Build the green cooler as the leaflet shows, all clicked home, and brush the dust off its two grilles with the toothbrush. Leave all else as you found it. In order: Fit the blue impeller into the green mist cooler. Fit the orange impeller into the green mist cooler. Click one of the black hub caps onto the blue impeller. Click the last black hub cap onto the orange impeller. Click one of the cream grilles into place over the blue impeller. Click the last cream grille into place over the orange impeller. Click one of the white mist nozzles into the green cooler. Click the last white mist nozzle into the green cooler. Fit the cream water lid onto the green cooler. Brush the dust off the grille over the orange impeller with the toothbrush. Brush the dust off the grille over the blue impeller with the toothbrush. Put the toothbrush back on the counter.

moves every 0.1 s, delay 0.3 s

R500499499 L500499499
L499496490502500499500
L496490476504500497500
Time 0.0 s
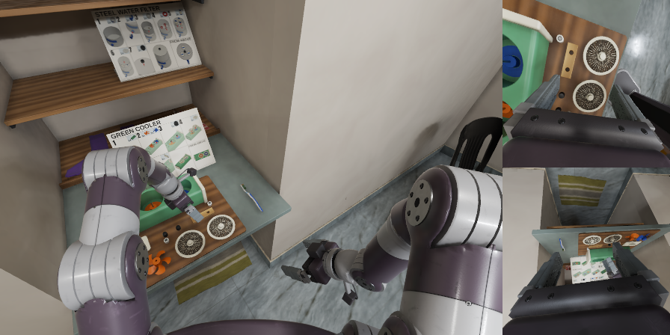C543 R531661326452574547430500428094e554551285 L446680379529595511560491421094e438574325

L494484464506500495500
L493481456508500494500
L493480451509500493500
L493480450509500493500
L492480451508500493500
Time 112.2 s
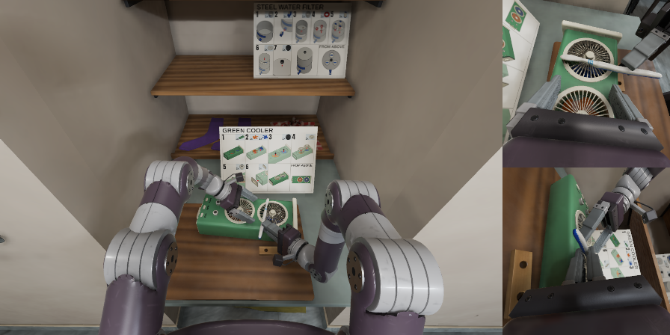C543 R510674356436522574497403526011e548594320 L503680378575565489486499401090e455592336

R508501529
R512501549
R513500547
R508499517
R502500488
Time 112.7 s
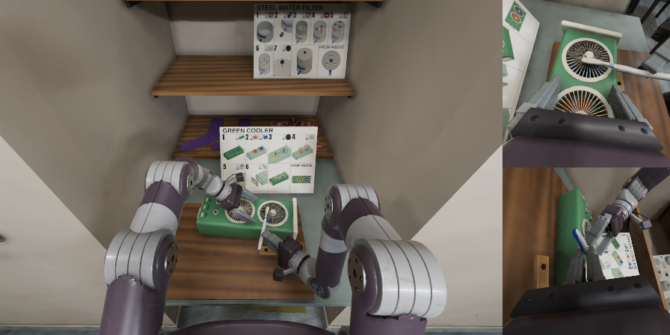C543 R511675355435522573497404526011e549595321 L503680378575565489487499401089e455592337

R503500493
R506500509
R505500502
R502500486
R502500494
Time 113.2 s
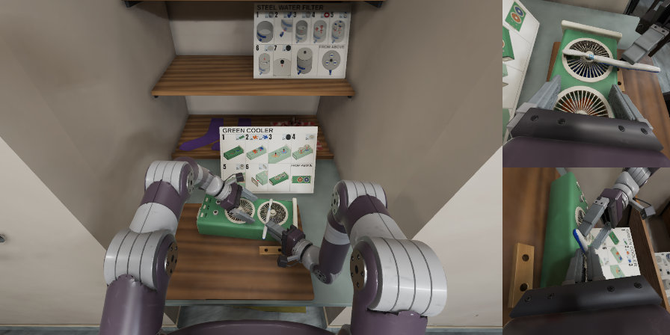C543 R515674362436522573497404526010e552593322 L503680378575565489487499401089e455592336

R503500509
R503500501
R502500486
R505500494
R507500509
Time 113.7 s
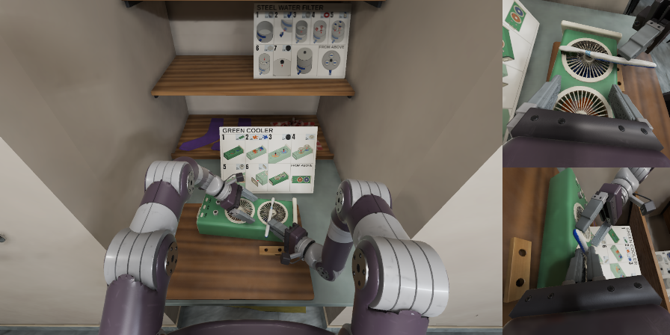C543 R516674363435522573497404526010e554593322 L503680378575565489487499401090e455592336

R504501501
R499501487
R501500495
R506500509
R505500500
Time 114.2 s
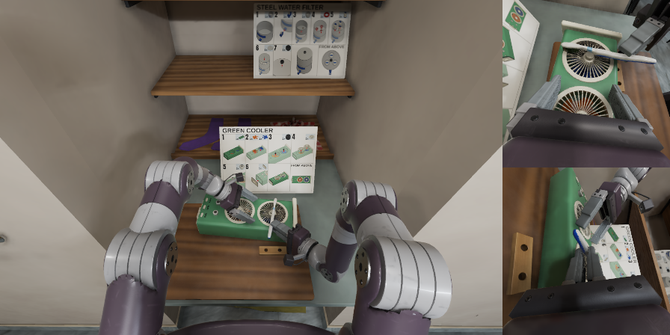C543 R518675361436522573497403526011e557593321 L503680378575566489487499401090e455592336

R501500485
R503500494
R507500512
R506500515
hold
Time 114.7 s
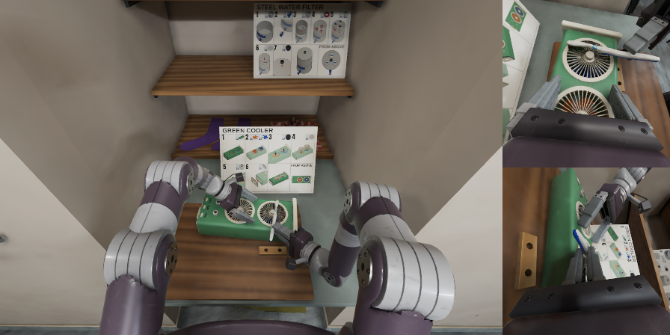C543 R520674358436522573497403526010e558594320 L503680378575565489487499401090e455592336

hold
hold
hold
hold
hold
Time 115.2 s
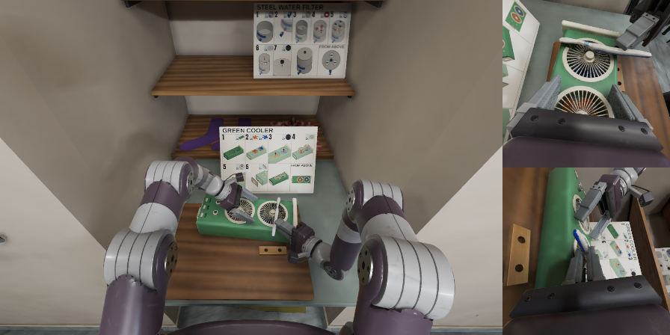C543 R522675363436523573497404527010e560593321 L503680378575565489487499401090e455592336

R500500499
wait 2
R496499476
R492499453
R491500444
R492500452
R500501490
R508501530
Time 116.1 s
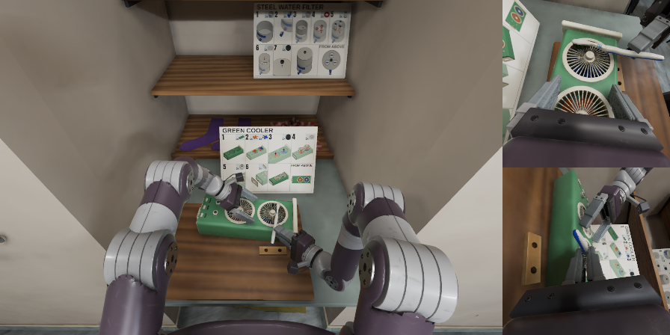C543 R520674353436522574496403526011e560594319 L503680378575565489487499401090e455592336

R513501550
R513501546
R507500509
R499499469
R494499449499501500500
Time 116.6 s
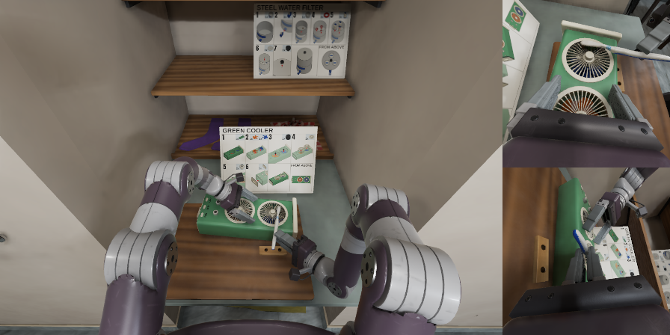C543 R523675357435522573497403526011e562594320 L503680378575565489487499401090e455592336

R494500452e509506488
R500500487e505501495
R506500525e498494503
R509501545
R508500541
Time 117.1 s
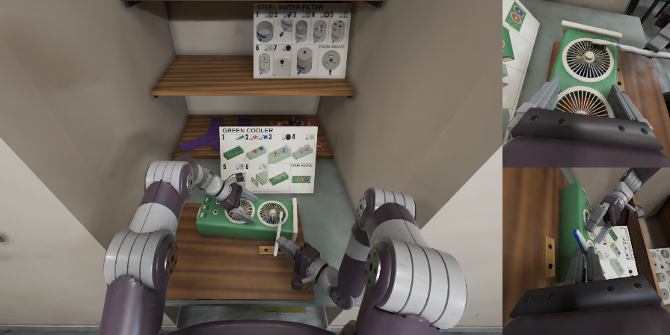C543 R522674344436522574497403526010e565595316 L503680378575565489487499401090e455592336

R502500507
R495500470
R491500451
R490499451
R494494469
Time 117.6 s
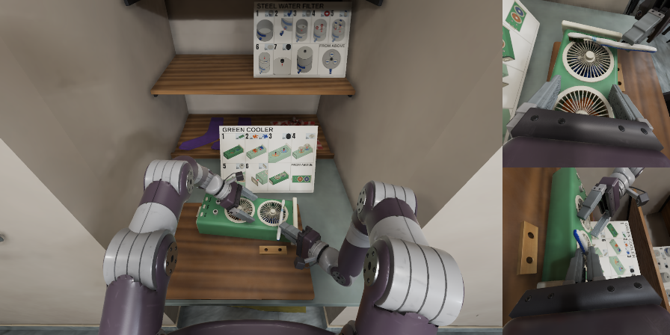C543 R526673357436522573497404526010e564592318 L503679378575565489486499401090e455591335

R500489488
R506489498
R509493500
hold
R502498499
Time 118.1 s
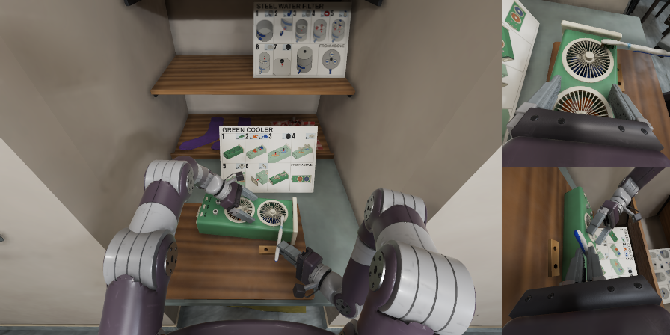C543 R523671340436523573496404527010e568591313 L503679378575565489487499401090e455591336

hold
hold
R505496499500500495500 L500491499
R512493499501500490500 L499478499
R517496498501500485500 L493469497
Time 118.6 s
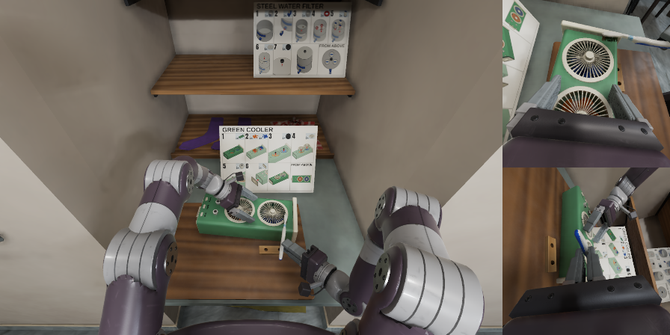C543 R525669340436523573497404527010e570590312 L503679378575566489487499401090e455591336

R520503497501500482500 L484469493
R521508498501500481500 L471472489
R521510499501500481500 L460475487
R520511498500499481500 L454476486
R521512498500499481500 L455477485
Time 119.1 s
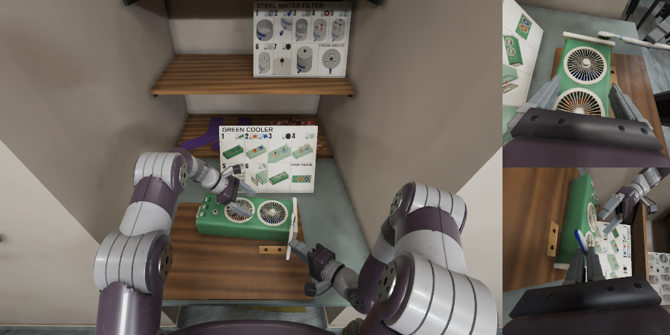C543 R533669339443537574474407526010e573580305 L498666376574566490487500401089e451579331

R522513498500499481500 L462480487
R523514498499499481500 L471485490
R522515498499498481500 L484492494
R522515498499497481500
R522515498498497481500
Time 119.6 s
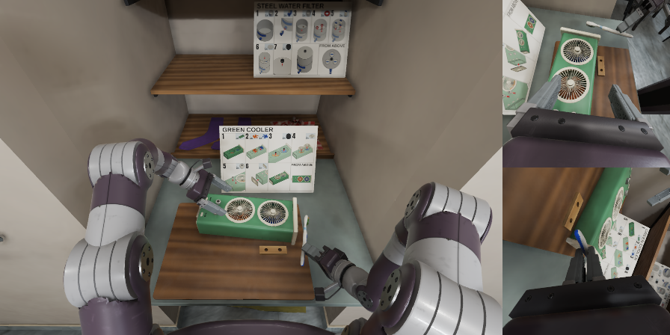C543 R546676339458554573443422525010e574576301 L476655370575566491487500401089e440570324

R523515498498498482500 L500500499500500500500
R522514497498498482500
R522514497497497481500
R522514497497496481500
R523514497497496481500
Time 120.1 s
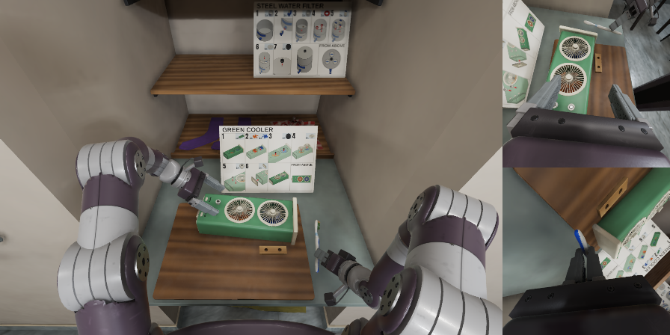C543 R558684338475568569418447523010e574576299 L474654369575566490487500401089e439569323

R523514497496497482500 L500499499
R522513497496497482500e493506497 Le500499500
R521512497496496483500
R519511497496496484500
R514510498497498488500
